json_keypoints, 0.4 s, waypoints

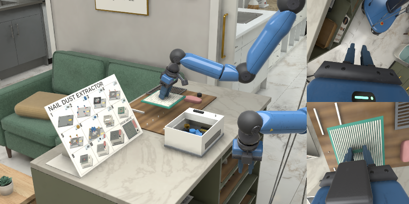R 501 -564 109, 17 -30 -94, -87 -49 0, 31. L 570 136 104, -21 -23 -95, -76 65 1, 22. Base. Camera 1371 1003 864, -42 -81 -40, -89 47 -2
{"right": {"points": [481.1, -528.1, 221.6, 523.4, -551.2, 108.7, 479.0, -576.3, 108.8]}, "left": {"points": [595.6, 163.5, 217.7, 554.2, 149.1, 104.1, 586.0, 122.2, 103.6]}, "base": [0.0, 0.0, 0.000]}

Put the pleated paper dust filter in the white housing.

{"right": {"points": [476.6, -385.7, 259.0, 513.2, -411.8, 146.0, 479.2, -431.3, 146.3]}, "left": {"points": [595.4, 163.6, 217.8, 554.1, 149.1, 104.2, 585.9, 122.2, 103.7]}, "base": [-0.1, -0.1, 0.000]}
